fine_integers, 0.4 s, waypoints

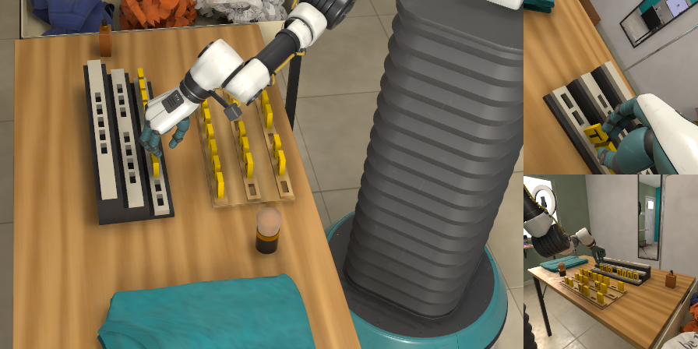R 473 -463 92, -8 -17 -98, 87 -50 1, 21, tips 15 29 124, 24 64 126, 6 65 125, -10 40 66, -22 40 59. Base. Camera 1541 267 1322, -64 -30 -71, -48 87 6
47310,-46339,9170,26196,15076,-2434,2060,1511,2896,12410,2372,6450,12561,622,6462,12508,-988,4037,6562,-2188,3989,5865,0,0,0

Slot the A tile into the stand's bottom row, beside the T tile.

43226,-42755,9286,17160,23725,-1979,2090,1524,2880,12411,2370,6456,12560,619,6456,12553,-992,4031,6552,-2131,3937,5939,3,6,1
